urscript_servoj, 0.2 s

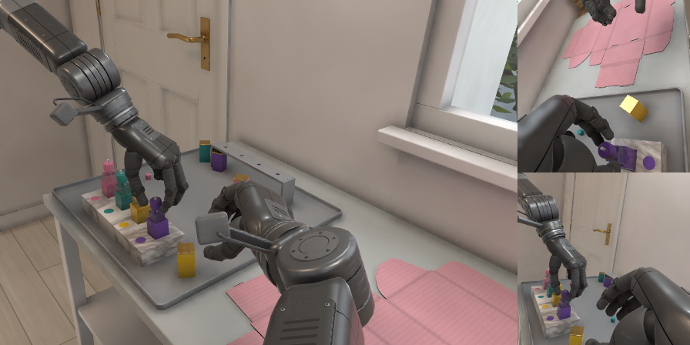R joints 57 78 -54 114 148 -38 -41, 430 -186 158, -9 71 -70, 66 57 50, 36, tips 15 21 124, 21 72 125, 4 72 125, -12 73 122, -28 75 109. L joints 125 31 -120 116 82 -34 37, 455 14 102, -1 1 -100, -58 82 1, 25, tips 15 -27 124, 23 -67 126, 6 -67 125, -10 -41 66, -22 -39 60. Torso joints 185. Base. Camera 149 -551 472, 62 65 -44, 74 -68 5
servoj([1.0034, 1.3584, -0.9503, 1.9941, 2.5791, -0.6668, -0.7108]) # right
rq_move(158) # right
set_thumb([0.015, 0.021, 0.124]) # right
set_index([0.021, 0.072, 0.125]) # right
set_middle([0.004, 0.072, 0.125]) # right
set_ring([-0.012, 0.073, 0.122]) # right
set_little([-0.028, 0.075, 0.109]) # right
servoj([2.1859, 0.5350, -2.1002, 2.0197, 1.4251, -0.5931, 0.6371]) # left
rq_move(189) # left
set_thumb([0.015, -0.027, 0.124]) # left
set_index([0.023, -0.067, 0.126]) # left
set_middle([0.006, -0.067, 0.125]) # left
set_ring([-0.010, -0.041, 0.066]) # left
set_little([-0.022, -0.039, 0.060]) # left
set_torso([0.185])
set_base([0.000, 0.000, 0.0000])

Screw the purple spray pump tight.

servoj([0.9999, 1.3605, -0.9376, 1.9987, 2.5745, -0.6682, -0.7018]) # right
set_thumb([0.015, 0.021, 0.125]) # right
set_index([0.021, 0.072, 0.126]) # right
set_little([-0.027, 0.075, 0.109]) # right
servoj([2.1046, 0.5166, -1.9665, 2.1005, 1.1132, -0.9168, 1.2329]) # left
set_thumb([0.016, -0.027, 0.124]) # left
set_little([-0.021, -0.039, 0.060]) # left
set_torso([0.183])
set_base([0.000, 0.000, -0.0001])
